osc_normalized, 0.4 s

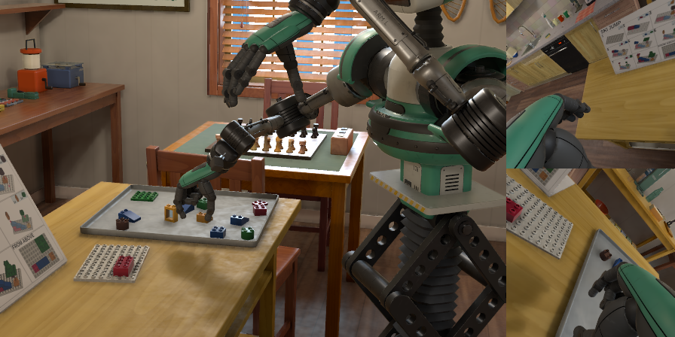R 466 -226 72, -6 -10 -99, 86 -51 0, 29, tips 15 16 124, 15 77 125, 6 44 74, -10 40 66, -22 39 60. L 460 291 440, 0 0 -100, -100 0 0, 96, tips 15 12 123, 21 -106 124, 4 -106 125, -13 -107 122, -28 -104 102. Base. Camera 806 1404 637, -27 -93 -26, -96 28 2

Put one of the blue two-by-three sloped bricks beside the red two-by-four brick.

[-0.469, -0.356, -0.016, -0.068, 0.031, -0.146, 0.41, 0.000, 0.000, 0.000, 0.000, 0.000, 0.000, 0.000, 0.000, 0.000, 0.000, 0.000, 0.000, 0.000, 0.000, 0.000, 0.000, 0.000, 0.000, 0.000, 0.000, 0.000, -1.00, 0.000, 0.000, 0.000, 0.000, 0.000, 0.000, 0.000, 0.000, 0.000, 0.000, 0.000, 0.000, 0.000, 0.000, 0.000, 0.000, 0.000, 0.000]
